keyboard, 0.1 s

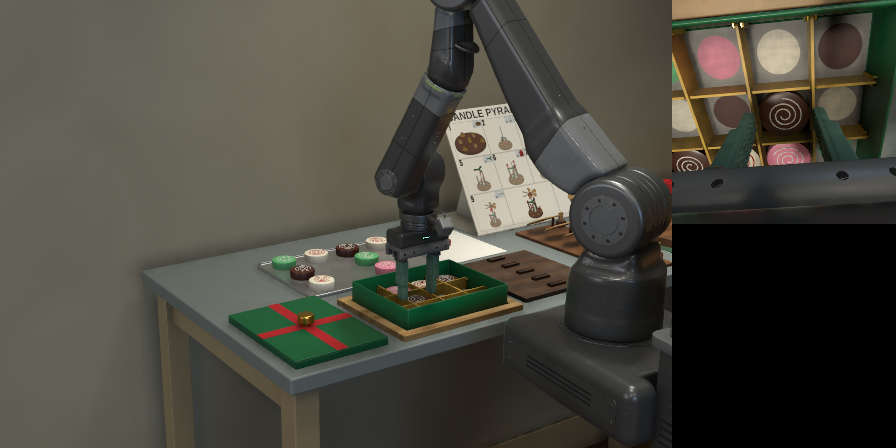R 144 644 1721, 0 100 0, -84 0 -54, 54. Base. Camera 685, 0 29 96, 100 1 0

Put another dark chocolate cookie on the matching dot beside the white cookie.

> a1 r14 z11
